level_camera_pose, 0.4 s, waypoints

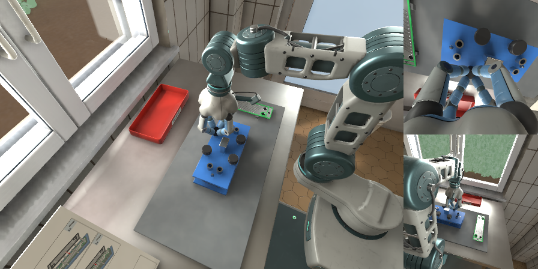R 36 541 416, -1 100 0, -80 0 -60, 16, tips 0 -18 156, 17 0 156, 0 17 156, -18 0 156. Base. Camera 1570, -1 81 59, 100 2 0
R509635354499600500420500440016t500500500i500500500m500500500r500500500 B500500500

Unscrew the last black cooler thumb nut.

R509637354500600500505500400001t500503499i494500498m500494498r506500498
